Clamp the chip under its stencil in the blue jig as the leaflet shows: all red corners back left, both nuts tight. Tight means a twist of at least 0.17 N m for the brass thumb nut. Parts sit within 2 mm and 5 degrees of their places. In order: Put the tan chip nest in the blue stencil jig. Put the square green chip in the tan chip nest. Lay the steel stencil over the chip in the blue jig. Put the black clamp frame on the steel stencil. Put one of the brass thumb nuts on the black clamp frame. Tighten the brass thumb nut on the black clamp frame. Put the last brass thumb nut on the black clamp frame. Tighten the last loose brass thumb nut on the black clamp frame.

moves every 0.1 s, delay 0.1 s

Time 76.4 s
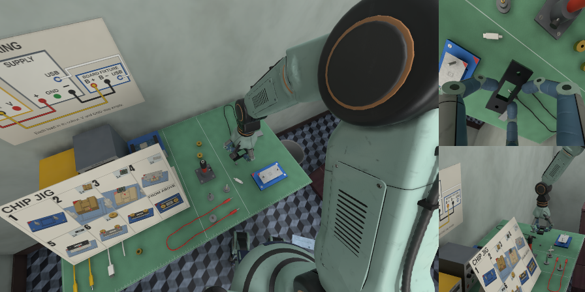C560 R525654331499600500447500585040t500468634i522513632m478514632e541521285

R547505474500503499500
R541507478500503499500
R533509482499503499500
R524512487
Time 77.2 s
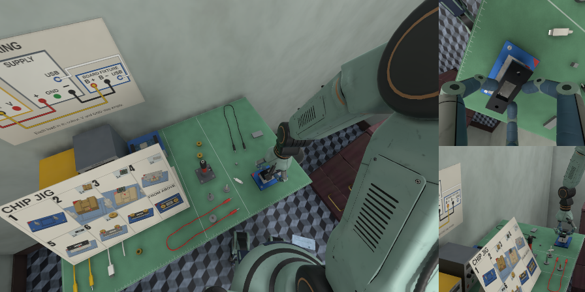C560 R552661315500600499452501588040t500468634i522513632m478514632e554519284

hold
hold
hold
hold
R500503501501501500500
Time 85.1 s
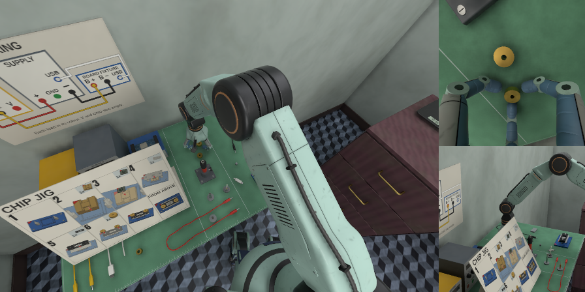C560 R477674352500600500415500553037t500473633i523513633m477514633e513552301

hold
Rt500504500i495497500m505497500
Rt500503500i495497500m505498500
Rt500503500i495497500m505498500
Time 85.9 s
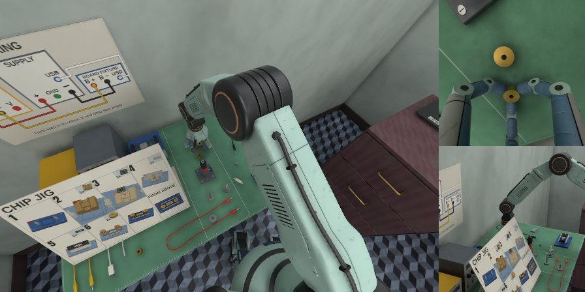C560 R477674352500600500415500553022t500481633i517509633m483510633e513552301

Rt500503497i491495495m509495495
hold
R500497500i493497496
R500494500m507497497
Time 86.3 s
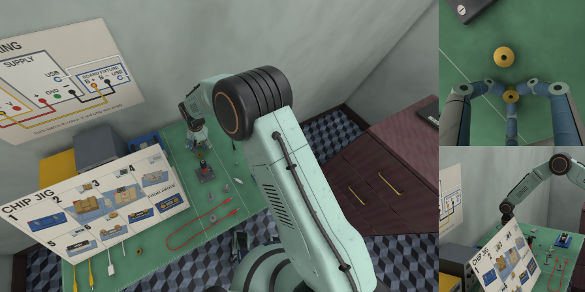C560 R477674352500600500415500553020t500481632i515507632m484509632e513552301

R500492500
R500490500
R499486500
R499485500499500500500
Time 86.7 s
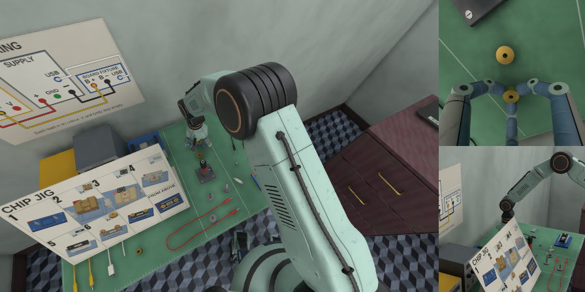C560 R477670352500600500415500553020t500481632i515507632m484509633e513549300

R500490500
R500496501
hold
hold
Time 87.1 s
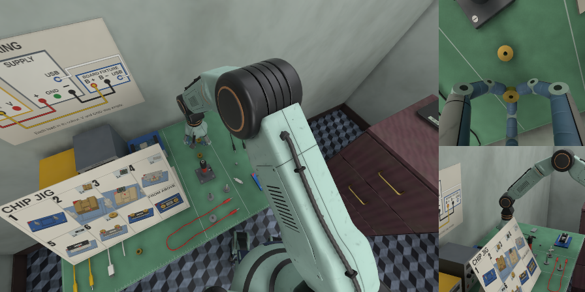C560 R477667352500600500415500553020t500481632i515507632m484509633e514547299

R503491498500497500500
R507482495500493500500
R517476490500486500500
R527476484500477500500
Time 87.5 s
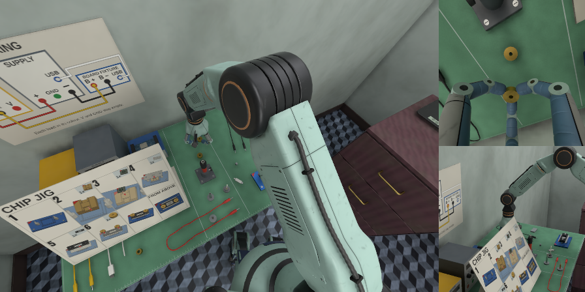C560 R479662350500600500411500546020t500481632i515508632m484509633e516544298

R534481479500471500500t500504497i492498496m507495495
R537489476500467500500t500505497i491497496m508495495
R539493475500465500500i491497495m509495494
R539495475500465499500t500505497i490496495m510495494
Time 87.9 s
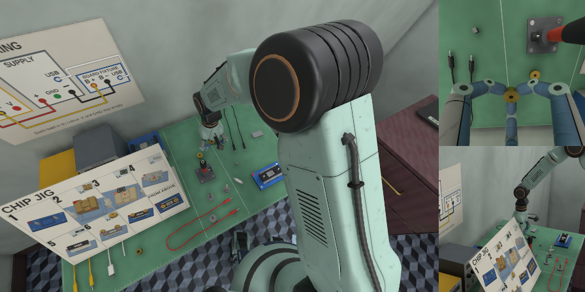C560 R492655342500600500400500509020t500481632i515508632m484508633e525531291

R539497476499465499500
R539499476499465499500
R540500475500465500500
R539500475500466500500
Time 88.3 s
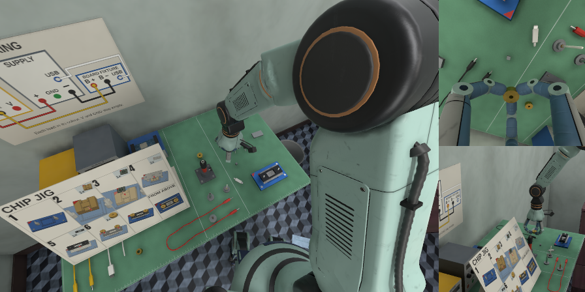C560 R512654330500600500413500451019t500481632i515508633m484508633e534522285

R540501475500465499500
R539503476500465499500
R540505476500465499500
R539506476500465499500
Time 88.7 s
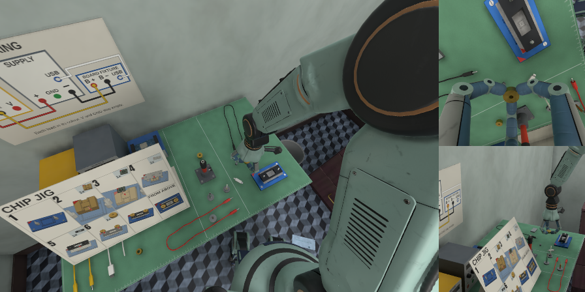C560 R530655319499600500450500413019t500481632i515508633m484508633e543517280

R534508478499469499500
R528510482499475499500
R520513488500482500500
R513514492500488500500
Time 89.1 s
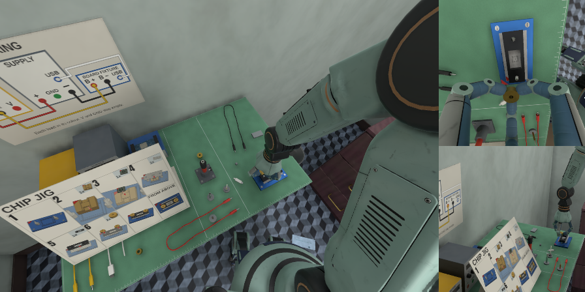C560 R543659310500600500490500400019t500481632i515508633m484509633e549516279

R507509496t500504498i492497495m509496495
Rt500503499i493497496m507497496
hold
hold
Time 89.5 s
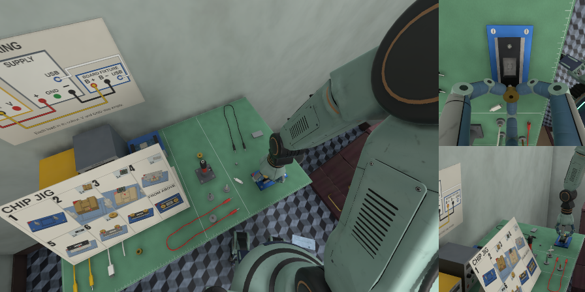C560 R546662309500600500497500400020t500481632i515508633m484509633e551517282

Ri493498496
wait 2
R499502501
R498504501
R498505501
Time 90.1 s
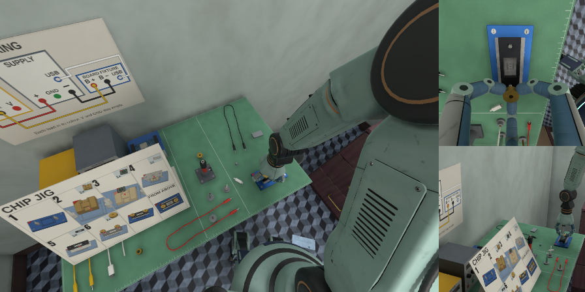C560 R546662309500600500497500400020t500481632i515508633m484509633e550518282

R499505500
R500505500
R501505500
R500504500
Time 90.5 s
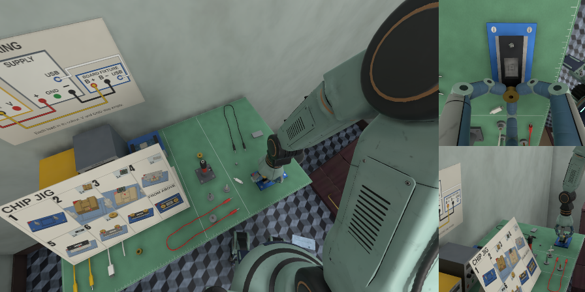C560 R545664309500600500497500400020t500481632i515508633m484509633e550519284

hold
hold
Rt500505497i490496495m508495495
R500501500500505500500t500506497i490496494m509495495
R500501500500526500500
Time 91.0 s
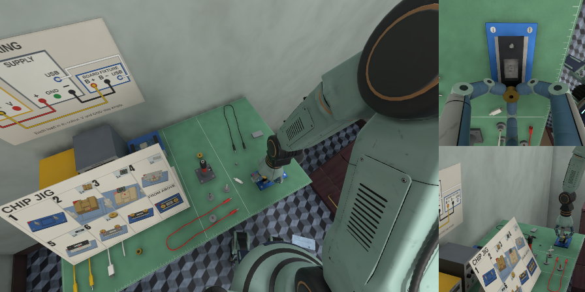C560 R545665309500600500497500400020t500481632i515508633m485509632e550520285

R499500500500547500500
R499500500500556499500
R499500500500558499500
R499500501500559500500
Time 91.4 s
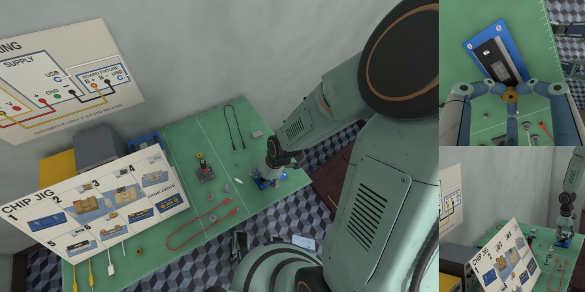C560 R545665309500600500442500419019t500481632i515507632m485509632e550520285

R500501501500559500500
R500500501500559500500
R500500501500558500500
R500501501500558500500
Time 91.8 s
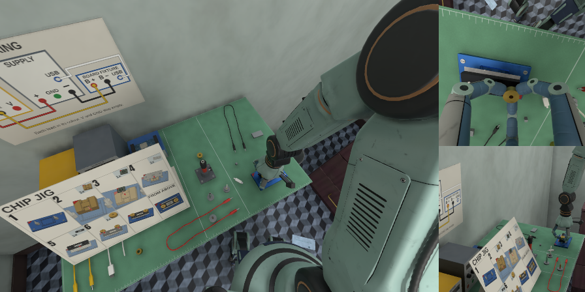C560 R545665310500600500400500495019t500481632i515507632m485509632e550520285

R500500501500558500500
R500500501500558500500
R500500500500559500500
R501500500500558500500
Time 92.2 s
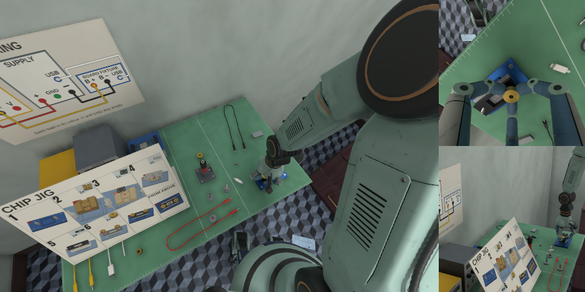C560 R545665310500600500433500574019t500481632i515507632m485509632e550520285

R501500500500558500500
R501500500500558500500i489498494m508494494
R501500500500558500500
R500500500500559500500
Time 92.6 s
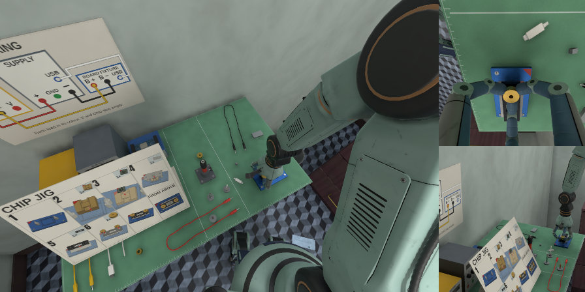C560 R546665310500600500515500599019t500481632i515507632m485509632e550520285

R500500500500558500500
R501500499500558500500
R501500499500558500500
R500500499500558500500
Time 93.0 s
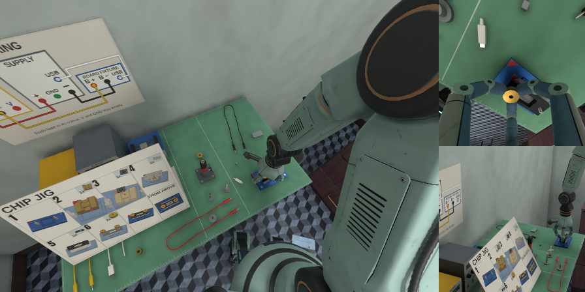C560 R546665310500600500586500550019t500481632i515508632m485508632e550520285

R500500499500558500500
R500500499500559500500
R500500499500559500500
R500500499500558500500
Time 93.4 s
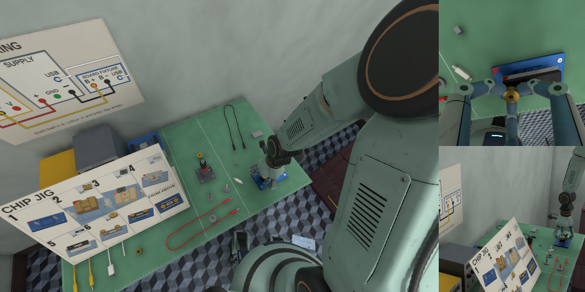C560 R546665310500600500594500465019t500481632i515508632m485509632e550520285

R499500499500553499500
R499500499500534499500
R500500500
hold
